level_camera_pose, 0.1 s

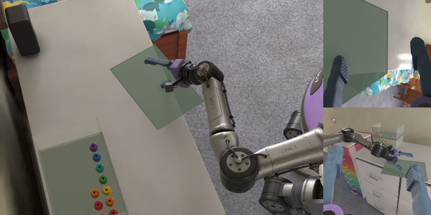R 350 920 1038, -58 7 -81, -75 33 57, 100. L -1 1196 836, -73 54 41, -47 -84 27, 98. Camera 2109, 1 86 51, 100 -1 0
R588730509442507419425533557100 L500799459427554541453416527098

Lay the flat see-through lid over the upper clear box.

R587730509 L501797460424552539454415526058
